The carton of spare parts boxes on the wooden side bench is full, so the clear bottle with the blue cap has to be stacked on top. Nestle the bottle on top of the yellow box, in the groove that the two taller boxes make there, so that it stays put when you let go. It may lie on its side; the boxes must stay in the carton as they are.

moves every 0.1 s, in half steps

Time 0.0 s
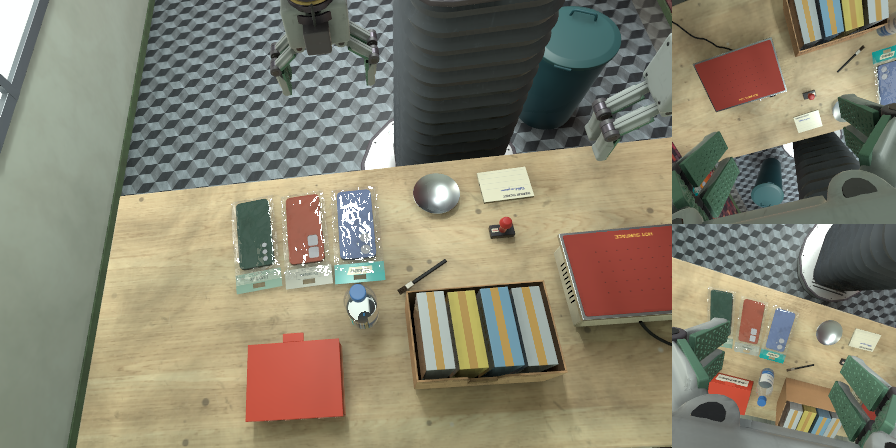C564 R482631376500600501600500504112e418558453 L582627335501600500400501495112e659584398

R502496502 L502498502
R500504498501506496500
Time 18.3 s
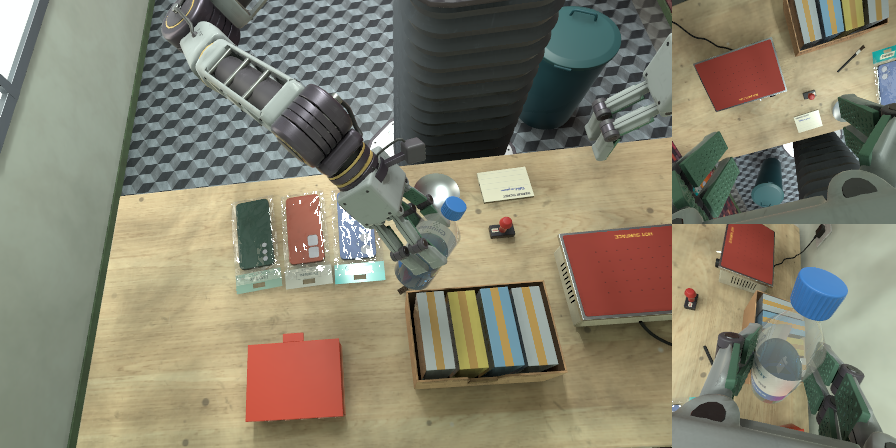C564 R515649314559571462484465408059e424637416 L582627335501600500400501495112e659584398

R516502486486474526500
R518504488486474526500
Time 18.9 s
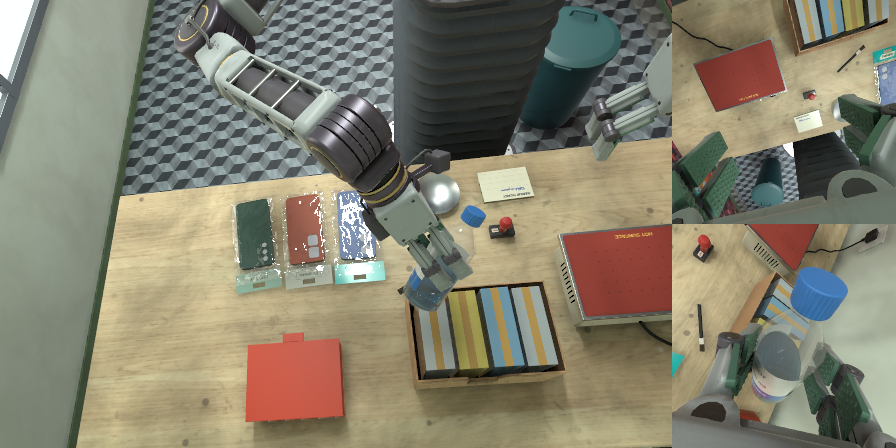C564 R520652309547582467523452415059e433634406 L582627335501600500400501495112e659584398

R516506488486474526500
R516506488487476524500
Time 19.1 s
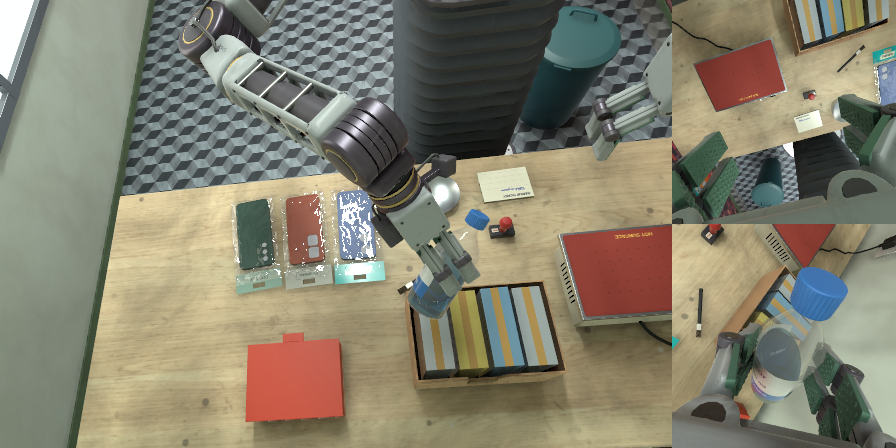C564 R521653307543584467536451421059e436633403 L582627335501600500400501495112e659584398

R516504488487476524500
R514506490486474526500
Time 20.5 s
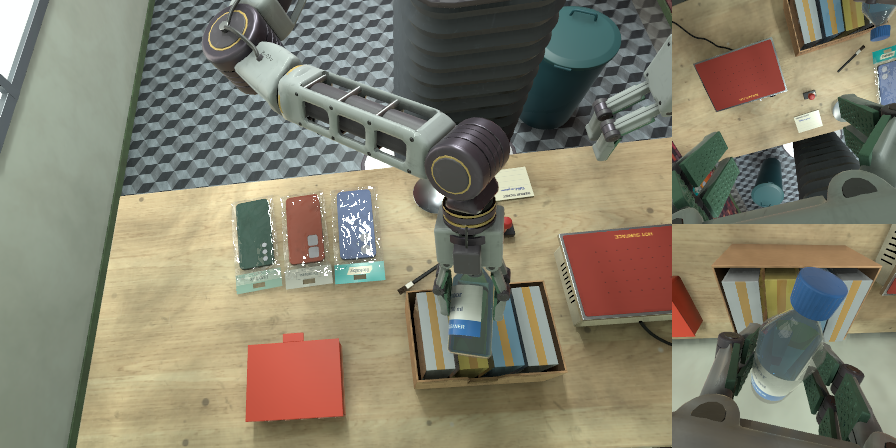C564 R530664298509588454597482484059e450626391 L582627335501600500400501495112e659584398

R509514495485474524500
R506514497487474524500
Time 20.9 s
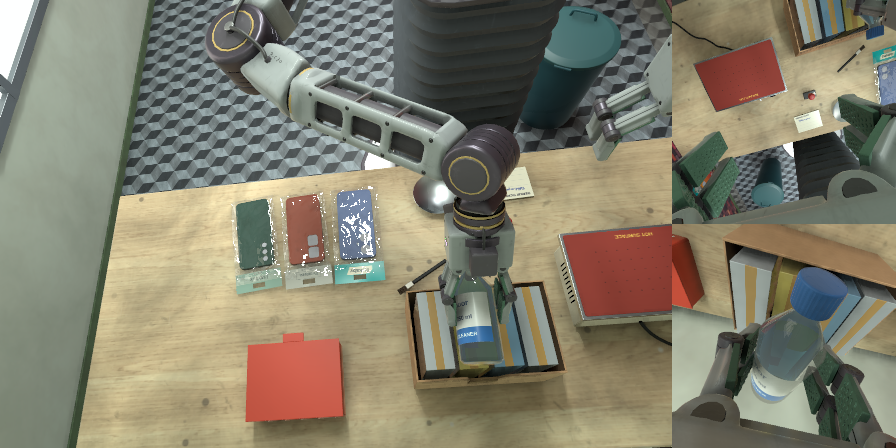C564 R532669296503584447600497502059e451626390 L582627335501600500400501495112e659584398

R504508499495490509500
hold
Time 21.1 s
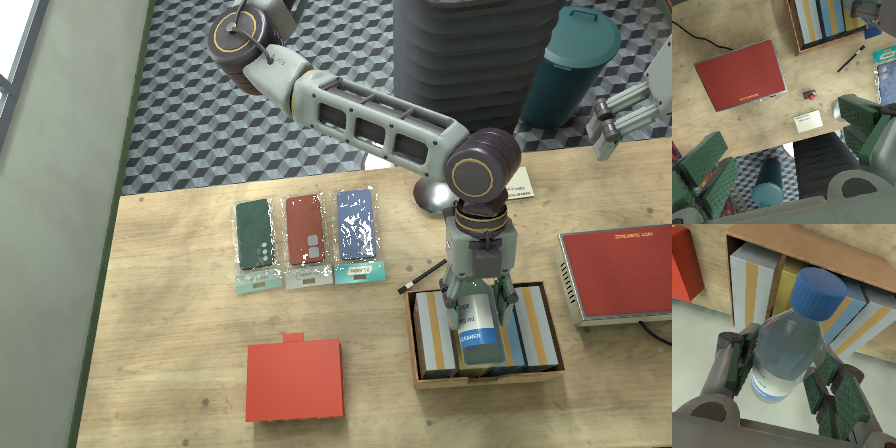C564 R532670296502584446600500505059e452626390 L582627334500600500400501495112e659584398

hold
hold
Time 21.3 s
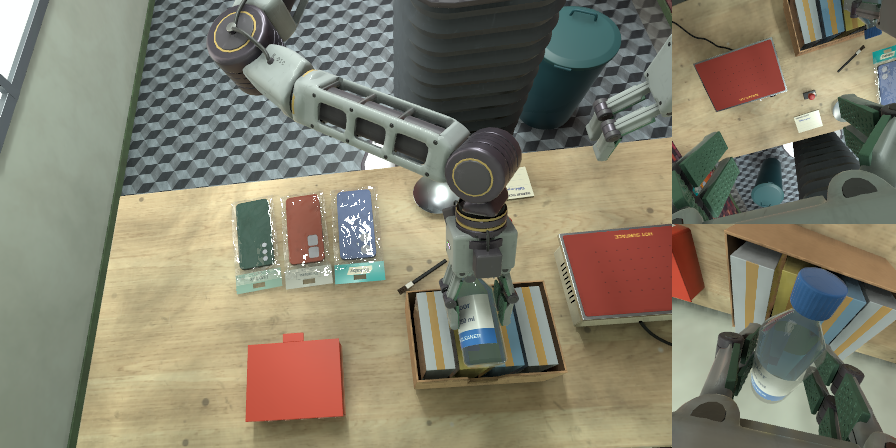C564 R532670296503584446600500505059e452626390 L582627335500600500400501495112e659584398

hold
R497496504
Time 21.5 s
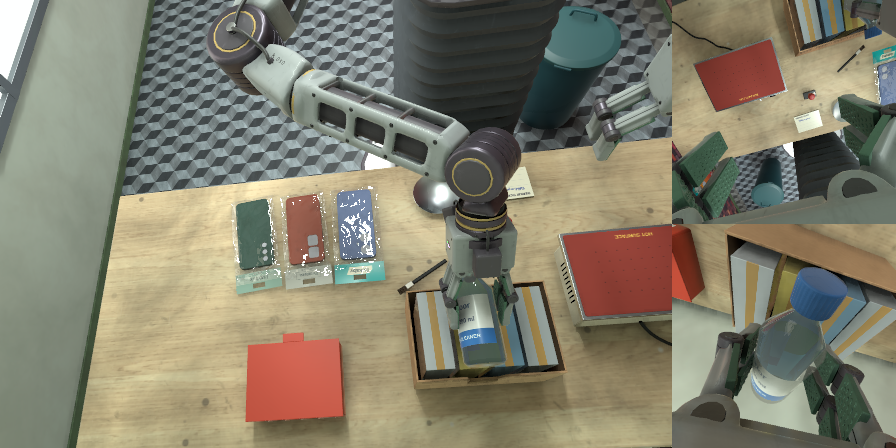C564 R532670296503584446600500505059e451626390 L582627335500600500400501495112e659584398

R498496502
R498496502
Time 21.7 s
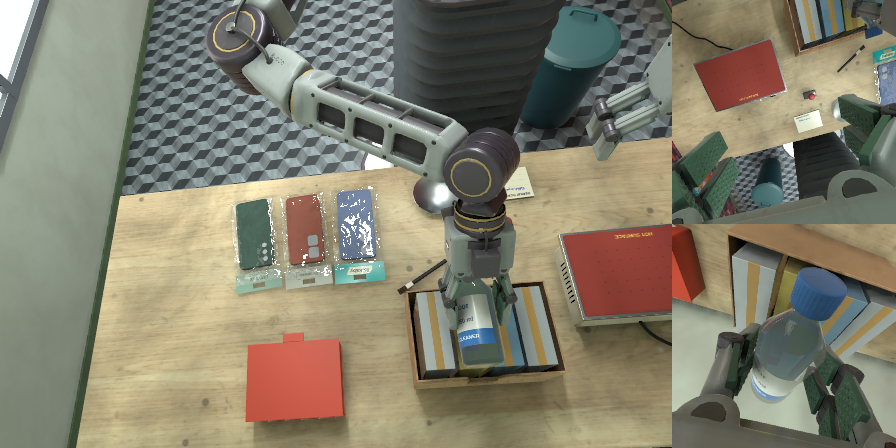C564 R532670296503584446600500505059e451626390 L582627335500600500400501495112e659584398

hold
hold
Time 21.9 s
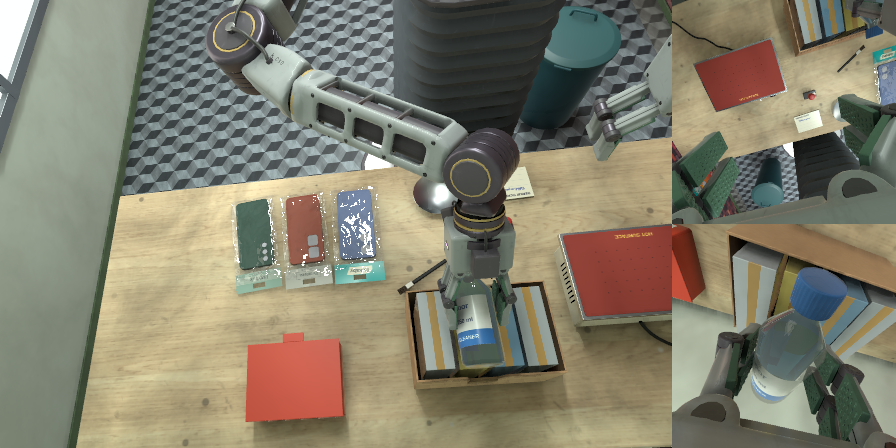C564 R531670296503584446600500505059e451626390 L582627334500600500400501495112e659584398

hold
R499516504
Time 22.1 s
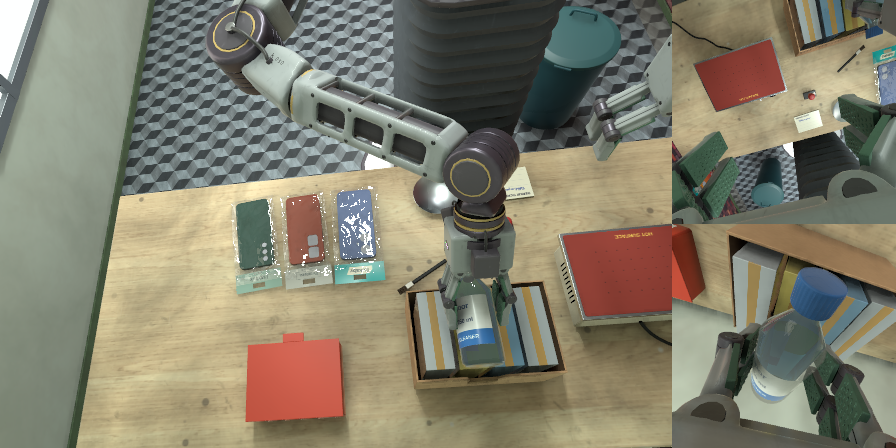C564 R531670296503584445600500505059e451626390 L582627335500600500400501495112e659584398

R497536504
R495542503
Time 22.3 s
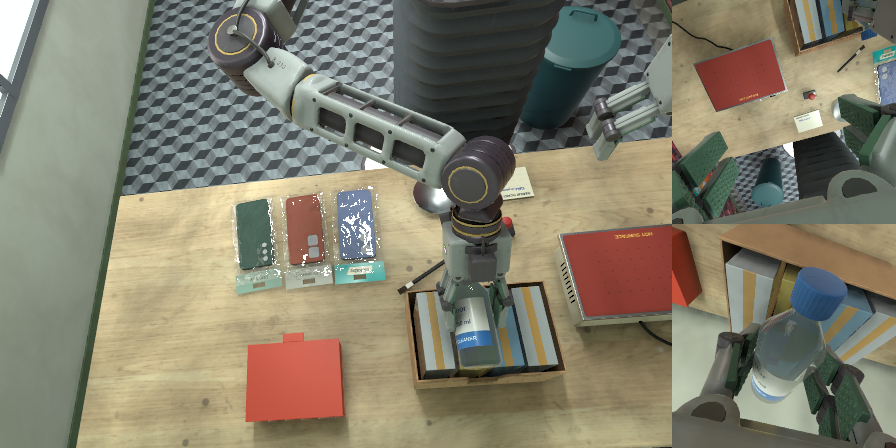C564 R531675296502584446600500505059e451628391 L582627335500600500400500495112e659584398

R497534504500502500500
R499522504
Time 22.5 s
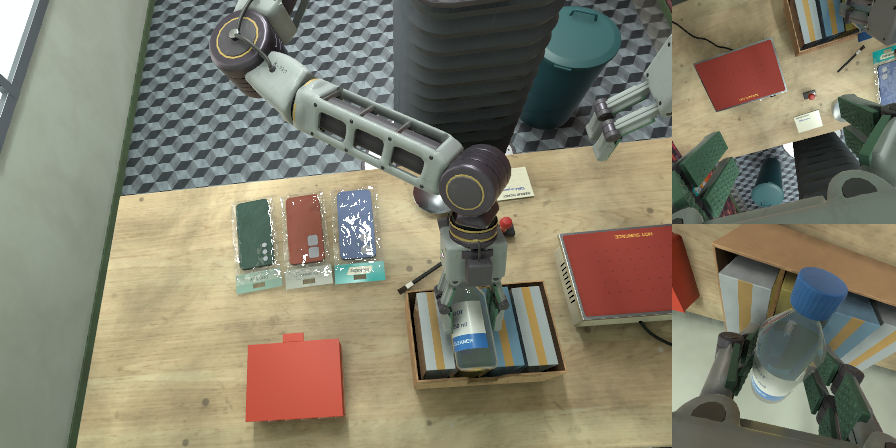C564 R531679296502584446600500504059e451629391 L582627334501600500400501495112e659584398

R501512504
hold
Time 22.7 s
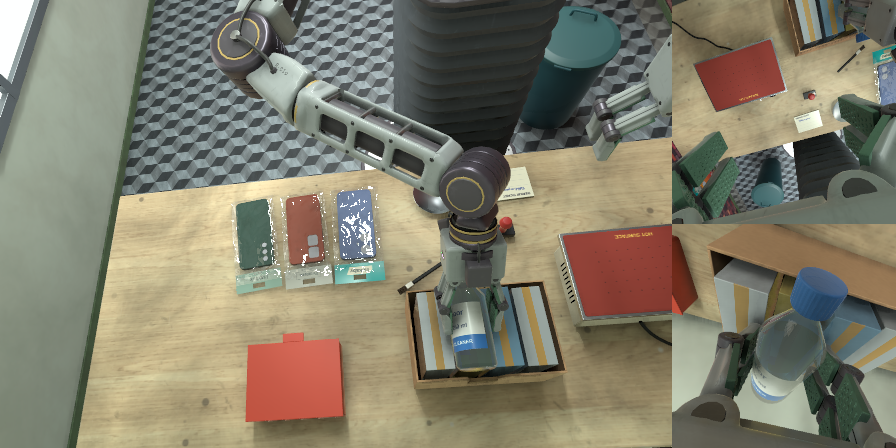C564 R531680296502584446600500504059e451630391 L582627335500600500400501495112e659584398

hold
hold
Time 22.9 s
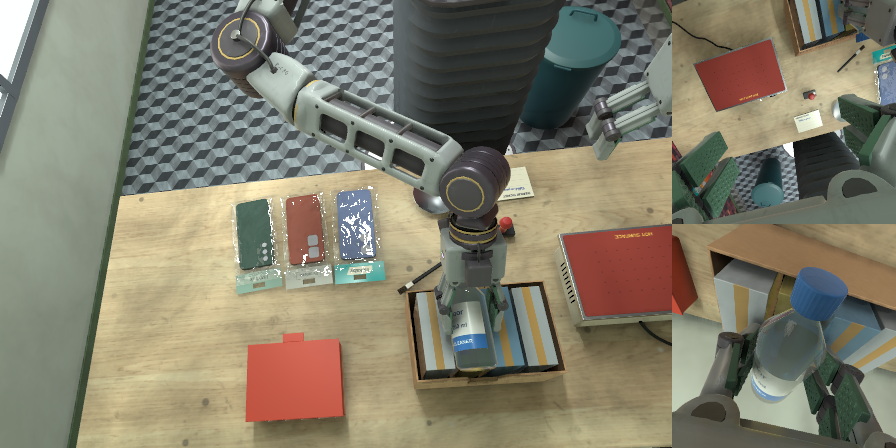C564 R531680296502584446600500504059e451630391 L582627335500600500400500495112e659584398

R500500502500500500515
hold
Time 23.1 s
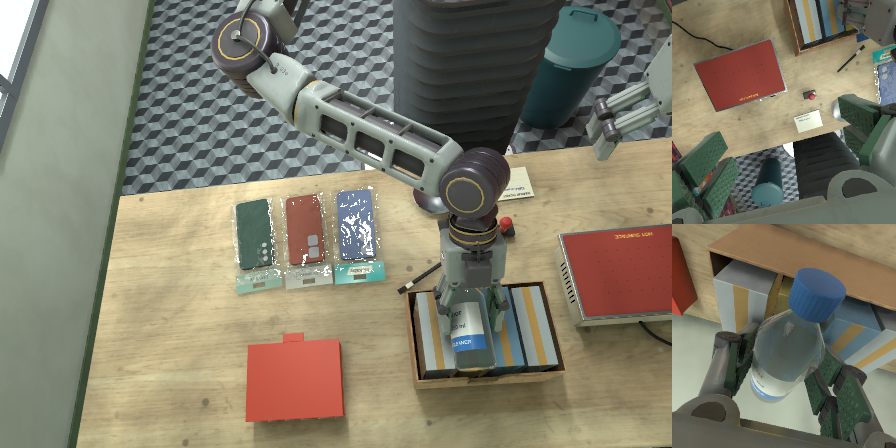C564 R531680296502584446600500504069e451630391 L582627335500600500400501495112e659584398

hold
hold
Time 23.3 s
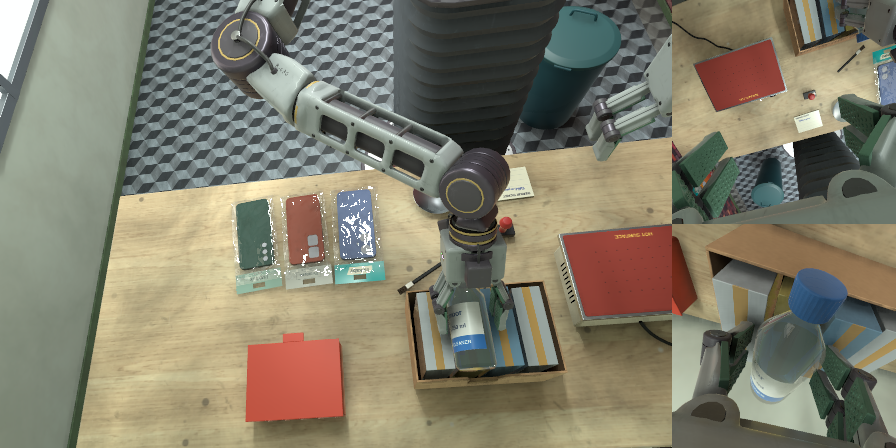C564 R531681296502584446600500504074e451630391 L582627334500600500400501495112e659584398

R499492504500500500526
R499470508
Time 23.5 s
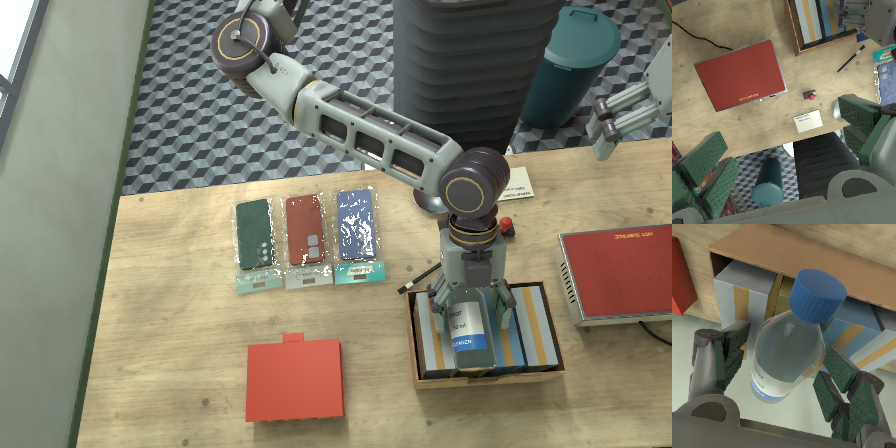C564 R531680296502584446600500504090e451630391 L582627335500600500400501495112e659584398

R500446514
R501434524
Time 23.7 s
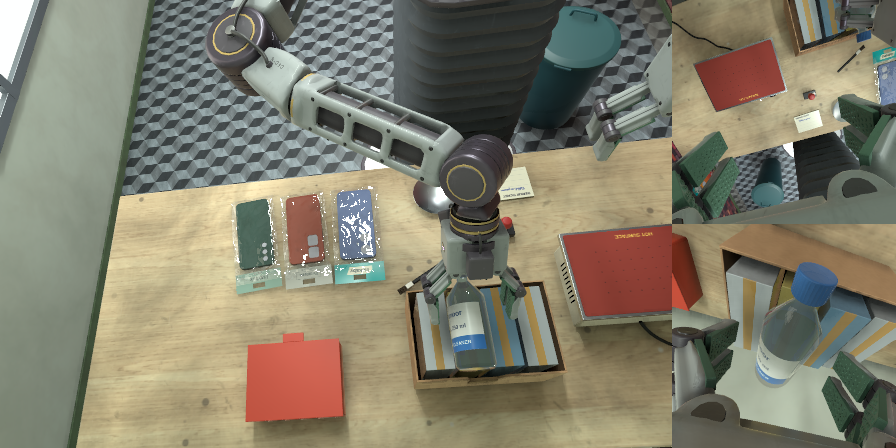C564 R531673298502584446600500504100e450628391 L582627334500600500400501495112e659584398

R500434532
R497436536
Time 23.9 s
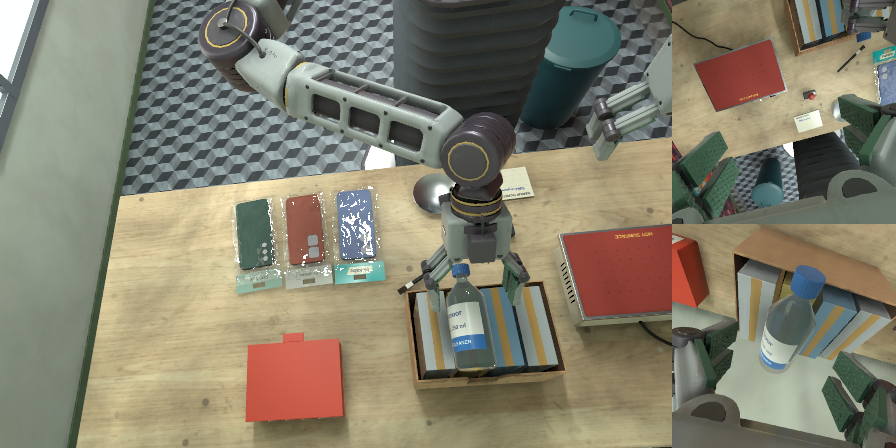C564 R531666301502584446600500504100e448625392 L582627335500600500400500495112e659584398

R499438540
R498444546500500500500
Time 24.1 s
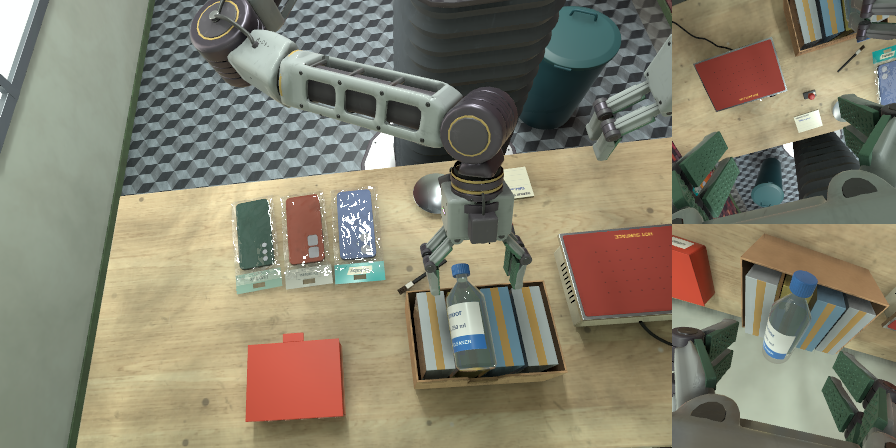C564 R530660306502584446600500504100e446623392 L582627335500600500400500495112e659584398

R497452548
R500470532
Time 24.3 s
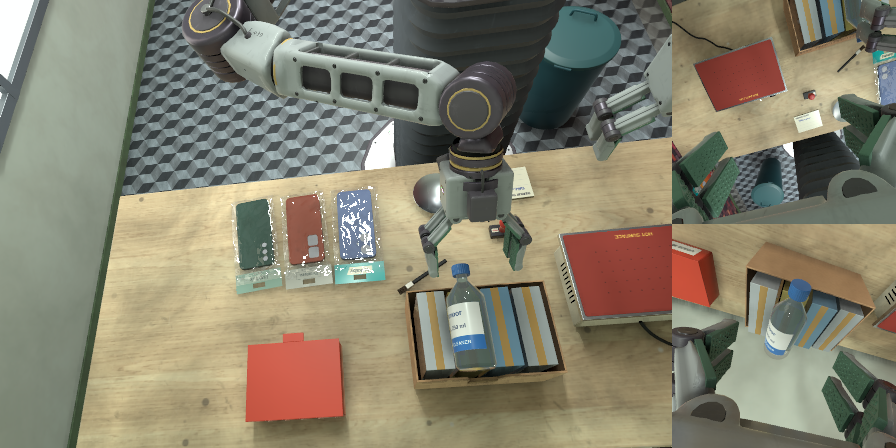C564 R530656310502584445600500504100e444621394 L582627335500600500400500495112e659584398

hold
hold
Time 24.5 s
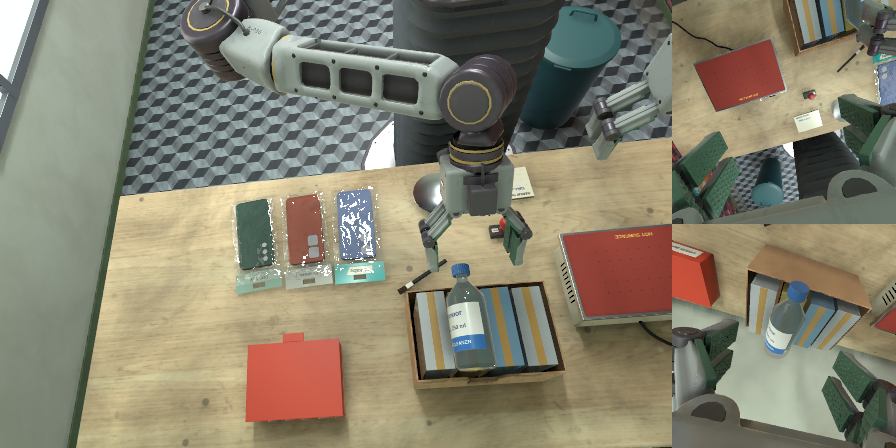C564 R530655311502584445600500504100e443621394 L582627335500600500400501495112e659584398

hold
hold
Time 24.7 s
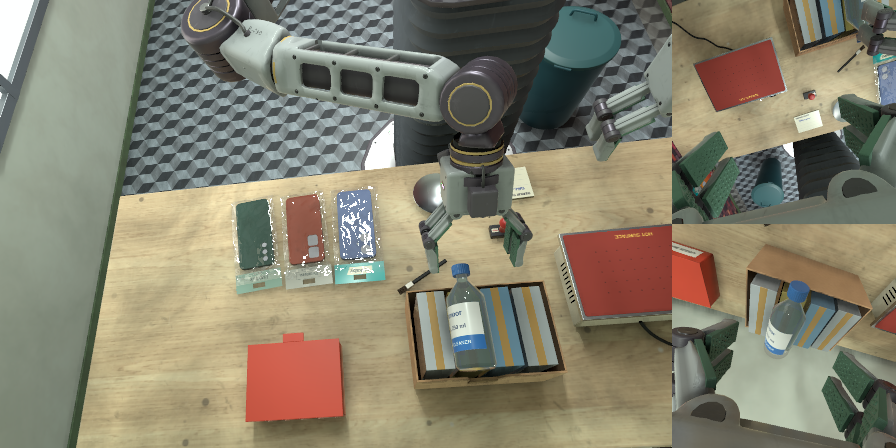C564 R530656310502584446600500504100e443621394 L582627334500600500400501495112e659584398

R499496504
hold
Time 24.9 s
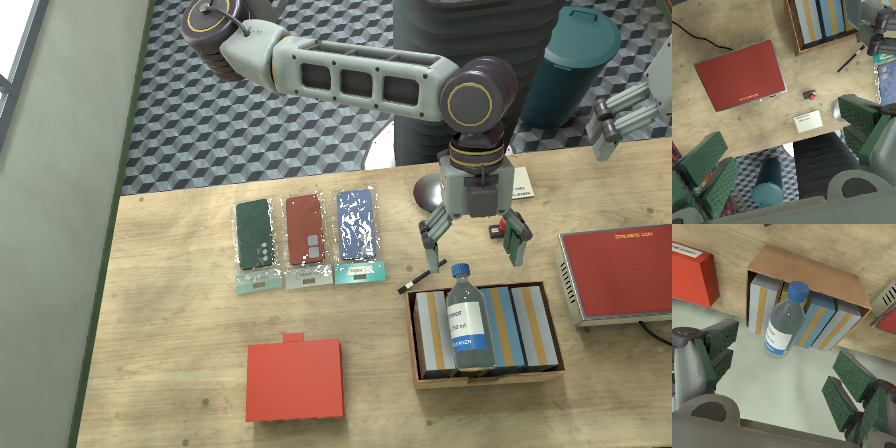C564 R530655311502584446600500504100e443621394 L582627335501600500400501495112e659584398

hold
hold
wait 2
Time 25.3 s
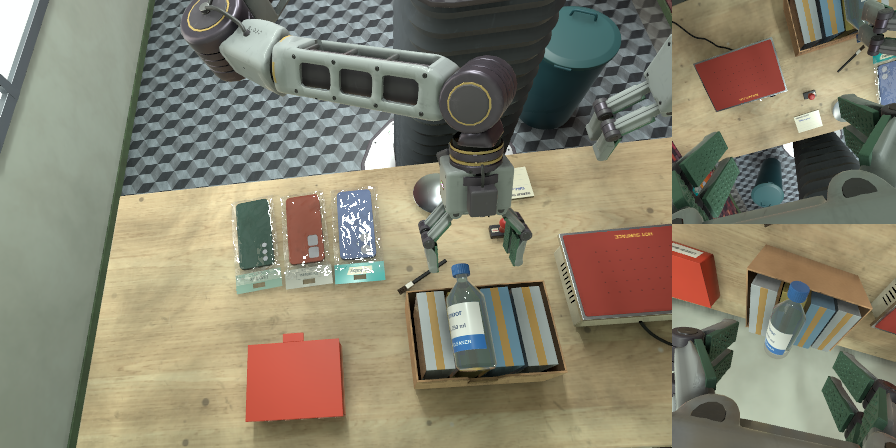C564 R530655311502584446600500504100e443621394 L582627334500600500400501495112e659584398

hold
hold
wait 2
